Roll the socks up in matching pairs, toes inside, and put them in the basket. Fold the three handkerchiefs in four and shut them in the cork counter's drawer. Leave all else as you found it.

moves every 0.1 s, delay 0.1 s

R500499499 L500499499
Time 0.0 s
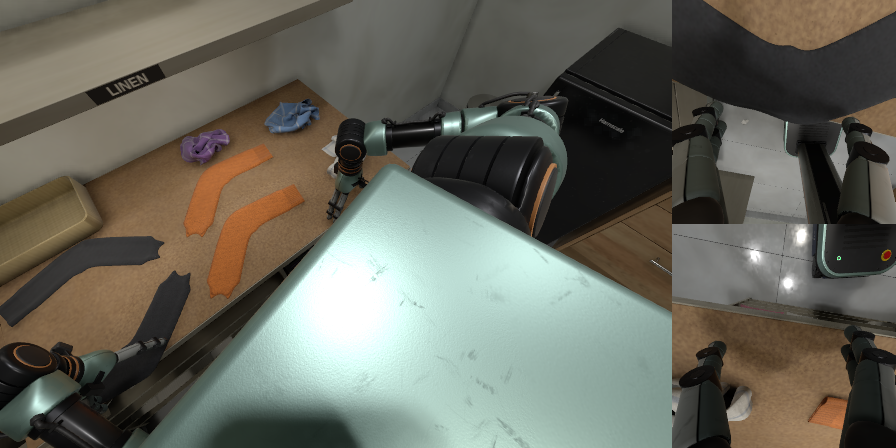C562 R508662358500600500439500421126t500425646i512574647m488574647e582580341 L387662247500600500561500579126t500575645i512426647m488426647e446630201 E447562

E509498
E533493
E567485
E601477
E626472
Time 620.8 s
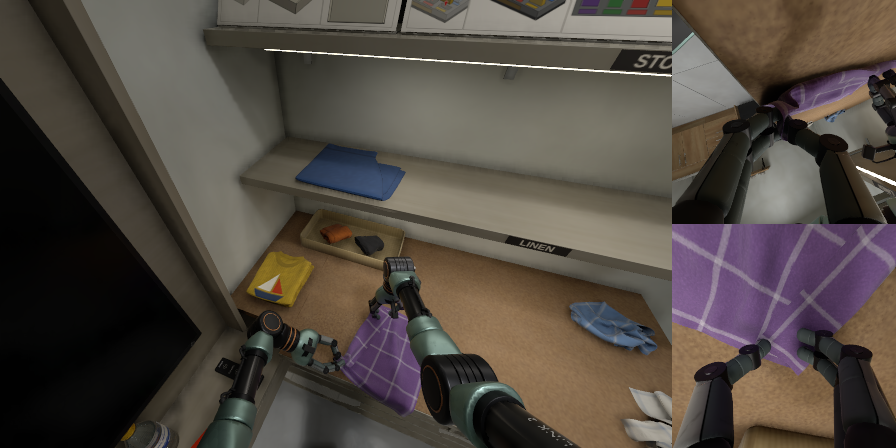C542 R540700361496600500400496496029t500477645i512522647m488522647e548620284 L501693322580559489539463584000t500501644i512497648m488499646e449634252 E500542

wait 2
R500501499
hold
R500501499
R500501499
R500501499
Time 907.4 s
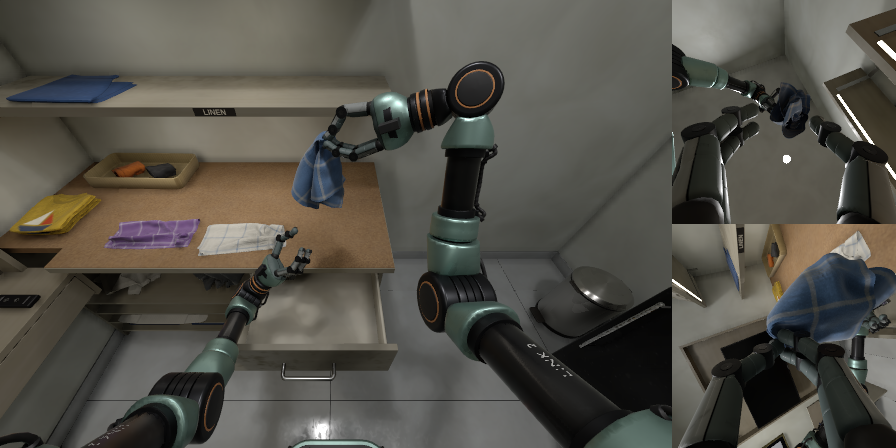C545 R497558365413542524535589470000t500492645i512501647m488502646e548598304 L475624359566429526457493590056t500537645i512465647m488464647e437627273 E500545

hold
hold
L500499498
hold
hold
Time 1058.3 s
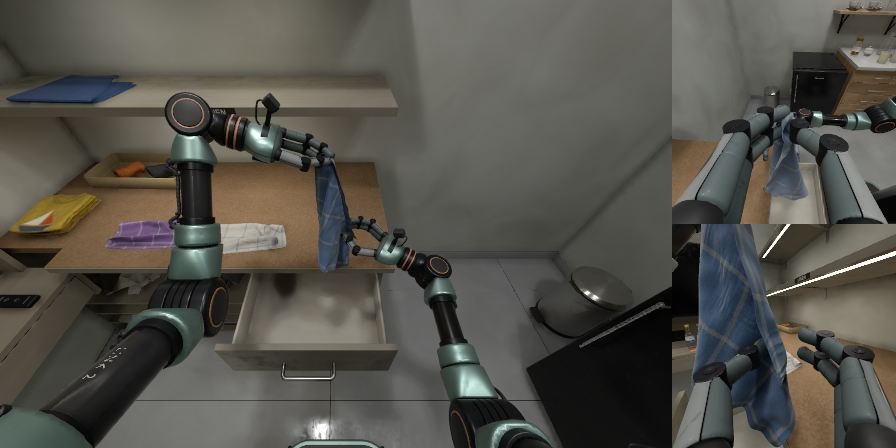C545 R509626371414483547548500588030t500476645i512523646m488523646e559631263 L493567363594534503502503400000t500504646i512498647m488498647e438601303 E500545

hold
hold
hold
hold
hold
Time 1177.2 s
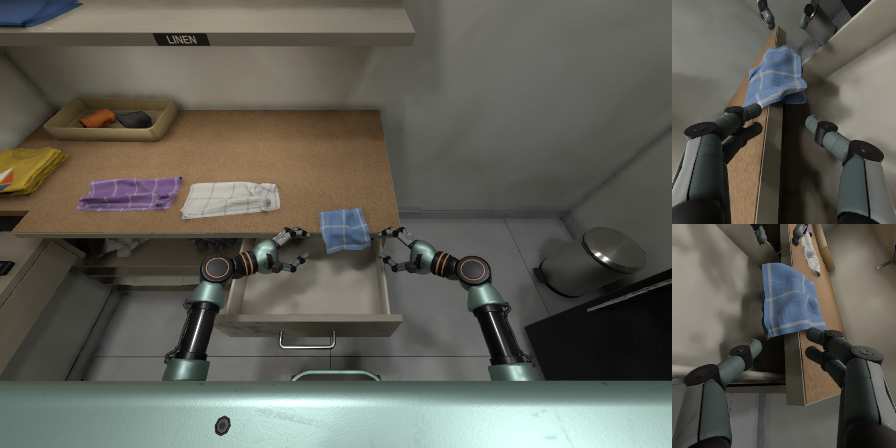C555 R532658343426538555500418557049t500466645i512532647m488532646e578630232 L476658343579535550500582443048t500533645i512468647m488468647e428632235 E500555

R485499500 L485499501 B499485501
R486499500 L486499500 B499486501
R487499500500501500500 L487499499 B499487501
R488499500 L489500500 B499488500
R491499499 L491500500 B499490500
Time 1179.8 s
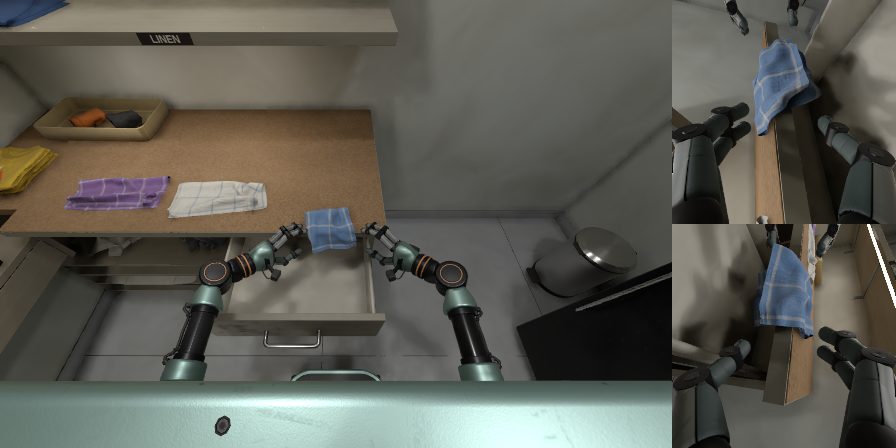C555 R523659348426526562484404521075t500453645i512546647m488545646e566632233 L472659348576526560483596479076t500547645i512454647m488454647e428632235 E500555

R497499506 L504498506
R496498507 L504498507500500500500
R496499507 L504499508
R496499507 L504499508
R496498507 L504499507
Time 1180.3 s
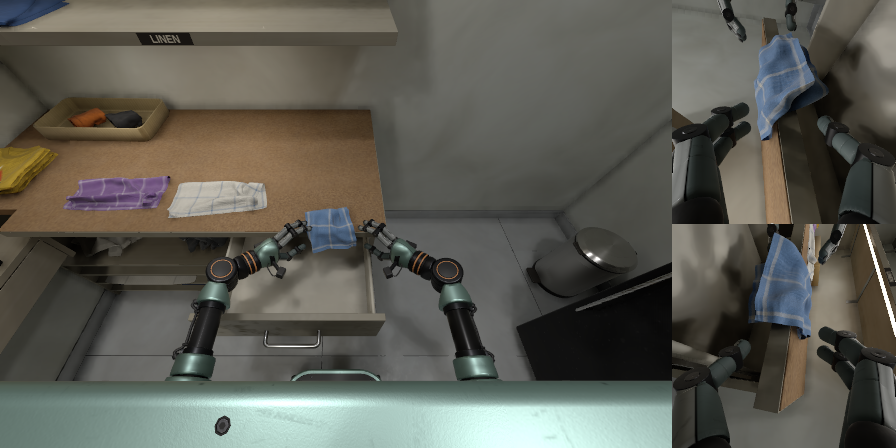C555 R521659351426524563482403516075t500453645i512546647m488545646e564633236 L475659352576524561481597485076t500547645i512454647m488454647e431632238 E500555

R496498507 L504499507
R496499508 L504498507
R496499508 L504498507
R496499507 L504499507
R496498507 L504499507
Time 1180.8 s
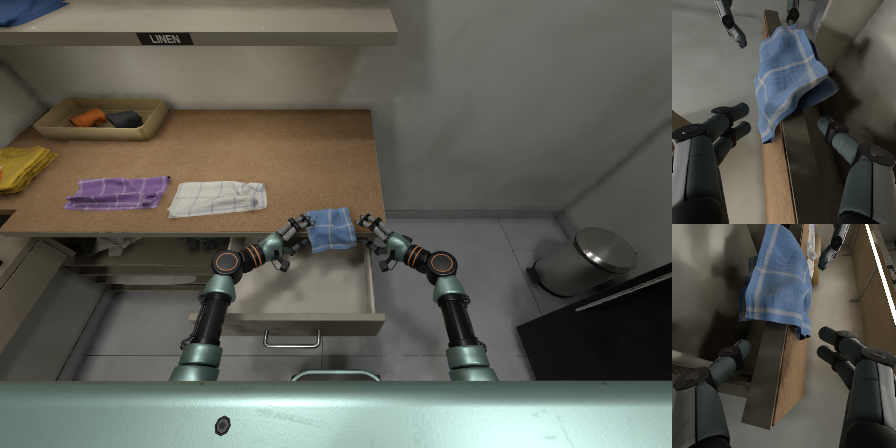C555 R519659356426524563482403516075t500453645i512546647m488545646e562633241 L477659356576524561481597484076t500547645i512454647m488454647e433633243 E500555

R496498507 L505499506
R495498504 L506499504
R494499501 L507498502
R493498500 L507498500
R492498500 L508498499
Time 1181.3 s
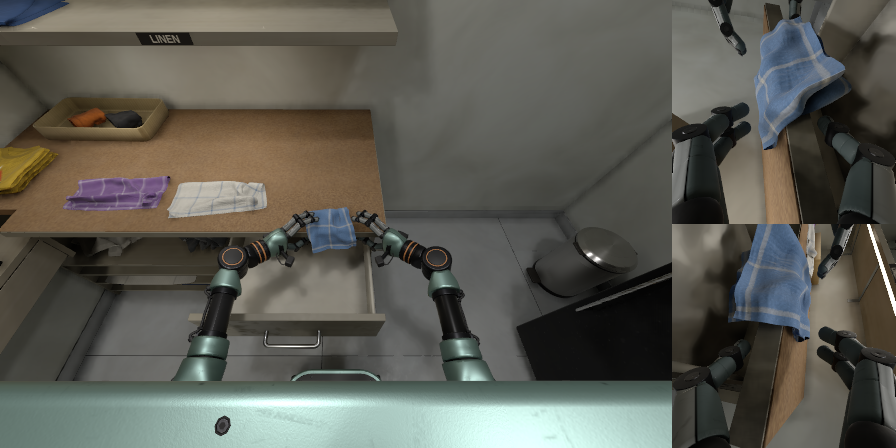C555 R516658359426524563482403516075t500453645i512546647m488545646e559633243 L480659359576524561481597484076t500547645i512454647m488454647e436633245 E500555

R492498500 L508498500
R493499500 L508499500
R493498500 L507499500
R493498500 L508499500
R492498500 L508498500
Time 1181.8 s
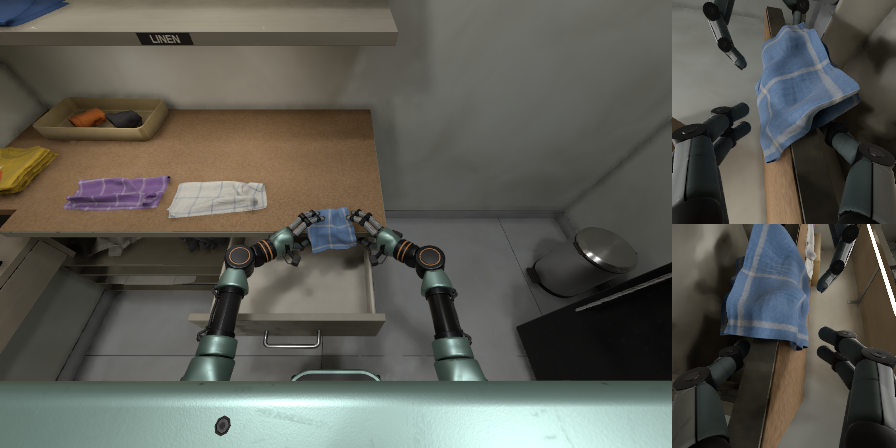C555 R512658359426524563482403516075t500453645i512546647m488545646e555633244 L484659359576524561481597484076t500547645i512454647m488454647e440633245 E500555

R492499500 L508498499
R493499500 L508498499
R493498500 L508499500
R493498499 L508499500
R493498499 L507499500
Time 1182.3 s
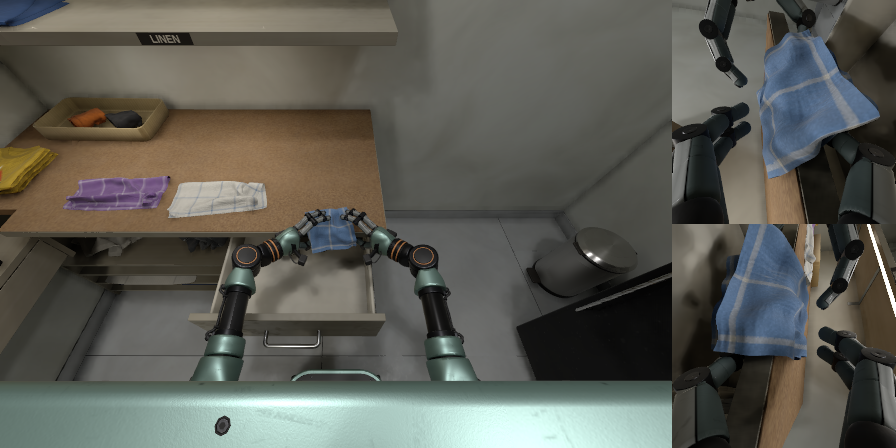C555 R509658360426524563482403516075t500453645i512546647m488545646e552633244 L488658359576524561481597484076t500547645i512454647m488454647e443633245 E500555

R495499499
hold
L500499499
hold
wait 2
R500498497 L500498497
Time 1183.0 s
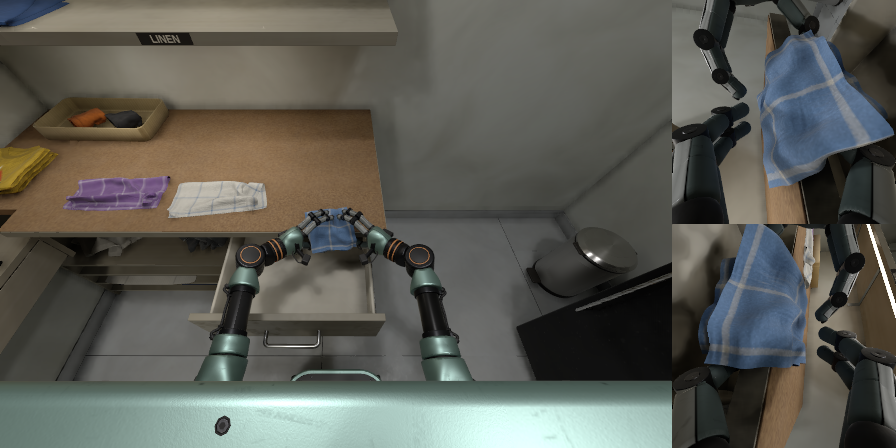C555 R507657360426524563482403516075t500453645i512546647m488545646e550632244 L490658360576524561481597484076t500547645i512454647m488454647e445632245 E500555

R500498495 L500497494
R500497493 L500497493
R500496493 L500498493
R500497494 L500497494
R500498494 L500497493
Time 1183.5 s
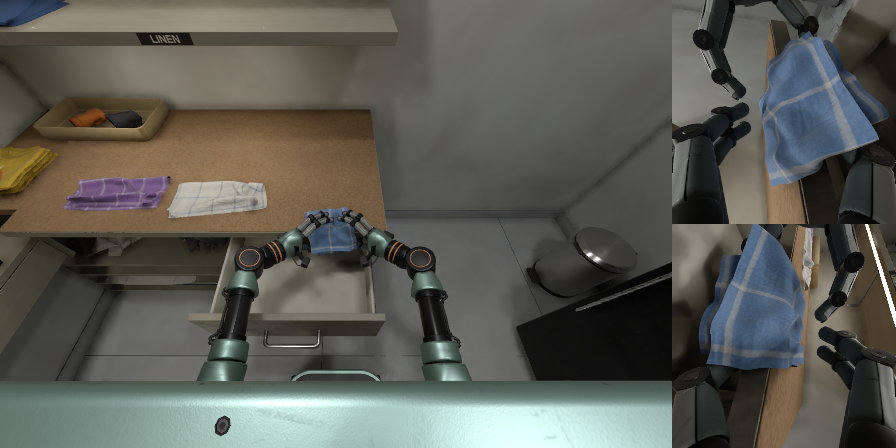C555 R507657357426524563482403516075t500453645i512546647m488545646e550632242 L490658357576524561481597484076t500547645i512454647m488454647e445633243 E500555

R500497494 L500498493
R500497494 L500497493
R500497493 L500497494
R500497493 L500498493
R500497494 L500497493
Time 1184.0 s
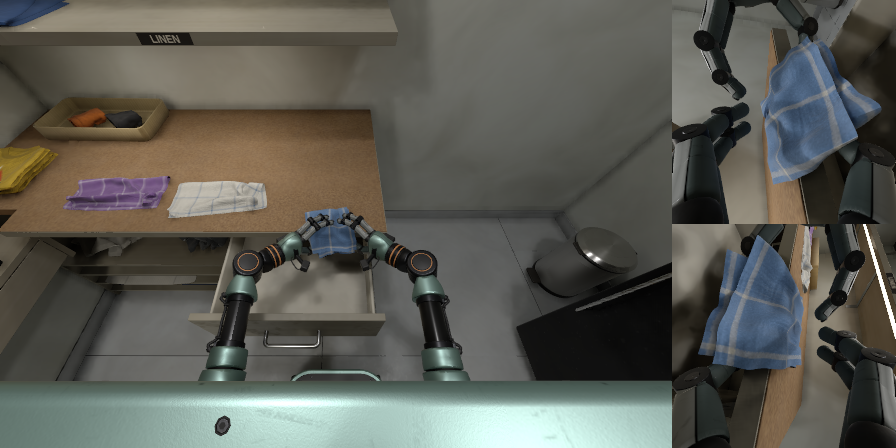C555 R507656354426524563482403516075t500453645i512546647m488545646e550632239 L490657354576525561481597484076t500547645i512454647m488454647e445633240 E500555

R500497494 L500496494
R500496494 L500496494
R500496494 L500496494
R500495495 L500495494
R500494495 L501494494
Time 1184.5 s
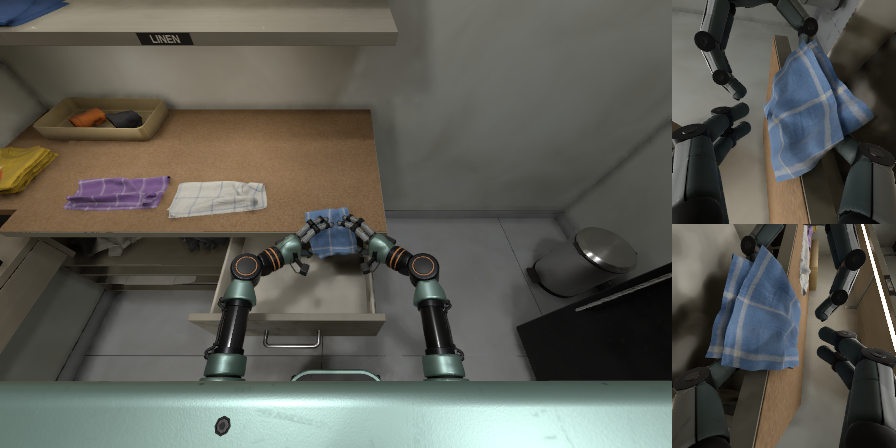C555 R507654352426524563482403516075t500453645i512546647m488545646e550632236 L490655351576524561481597484076t500547645i512454647m488454647e445633237 E500555

R500495495 L501494494
R500495495 L500494494
R500495495 L500494494
R500495495 L500494494
R500495495 L500495494
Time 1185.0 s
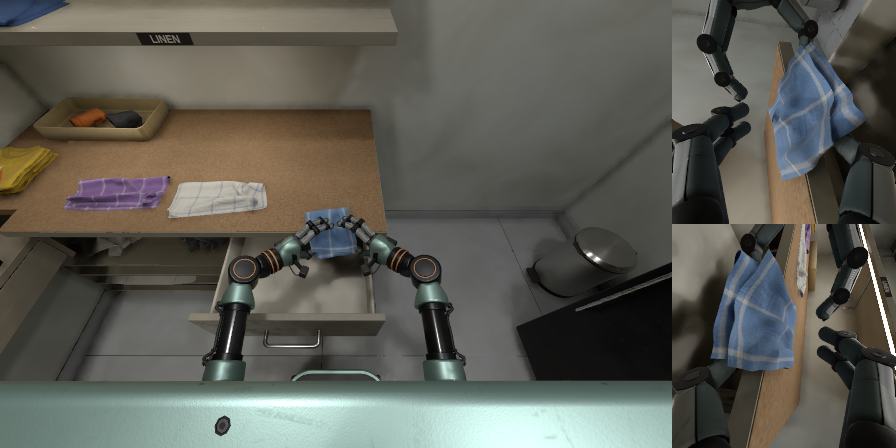C555 R507652349426524563482403516075t500453645i512546647m488545646e549632233 L490652348576525561481597484076t500547645i512454647m488454647e446632233 E500555

R500495495 L500494494
R500495495 L500495495
R500494496 L500494496
R500495497 L500494496
R500495497 L500494496
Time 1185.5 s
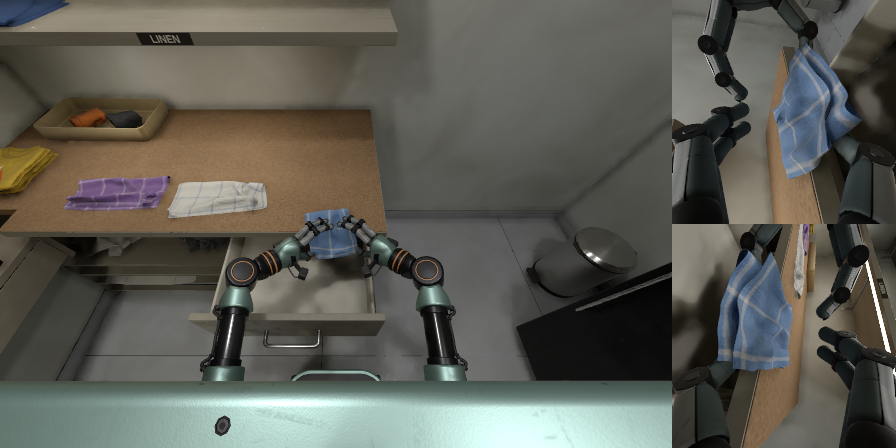C555 R507649348426524563482403516075t500453645i512546647m488545646e548632232 L490650346576525561481597484076t500547645i512454647m488454647e447632231 E500555

R500495497 L500495497
R500495497 L500495497
R500497498 L500497497
L500498498
hold
